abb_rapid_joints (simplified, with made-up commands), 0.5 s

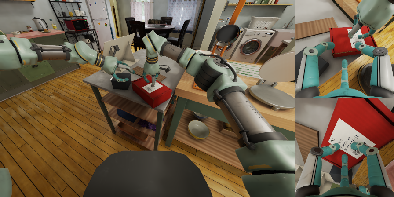R joints 98 5 -83 57 -136 116 63, 645 -23 942, 20 -2 -98, -63 76 -15, 32, tips 0 -23 147, 22 14 148, -20 11 147. L joints 120 36 -130 82 -23 41 -128, 640 111 1005, 32 -75 -58, -59 -64 50, 60, tips 0 38 146, 33 -19 147, -33 -19 147. Torso joints 244. Base. Head 0 42. Camera 110 1 1286, 74 0 -67, 0 -100 0
T_ROB_R: MoveAbsJ [97.8,5.1,-82.6,57.2,-136.5,115.7,62.6], v10, fine, tool0;
T_ROB_R: g_MoveTo 32.0;
T_ROB_R: Set_thumb [0.0,-23.0,146.8];
T_ROB_R: Set_index [22.4,13.5,147.7];
T_ROB_R: Set_middle [-19.8,11.2,146.5];
T_ROB_L: MoveAbsJ [120.0,36.2,-129.8,82.0,-22.8,41.2,-128.2], v10, fine, tool0;
T_ROB_L: g_MoveTo 60.1;
T_ROB_L: Set_thumb [0.0,37.9,146.3];
T_ROB_L: Set_index [32.9,-19.2,146.6];
T_ROB_L: Set_middle [-33.1,-19.3,146.7];
Set_torso [243.9];
Set_base [0.0,0.0,0.0];
Set_head [0.0,42.0];

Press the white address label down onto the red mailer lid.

T_ROB_R: MoveAbsJ [95.5,5.0,-81.3,59.0,-138.8,115.7,64.1], v40, fine, tool0;
T_ROB_R: g_MoveTo 30.3;
T_ROB_R: Set_thumb [0.0,-22.7,147.0];
T_ROB_R: Set_index [20.6,12.1,146.8];
T_ROB_R: Set_middle [-20.2,11.3,146.6];
T_ROB_L: MoveAbsJ [119.9,36.0,-129.8,81.5,-22.9,41.6,-128.3], v10, fine, tool0;
T_ROB_L: g_MoveTo 60.3;
T_ROB_L: Set_thumb [0.0,38.0,146.3];
T_ROB_L: Set_index [32.3,-19.0,146.4];
T_ROB_L: Set_middle [-33.3,-19.8,146.4];
Set_torso [242.1];
Set_base [-0.1,-0.1,0.0];
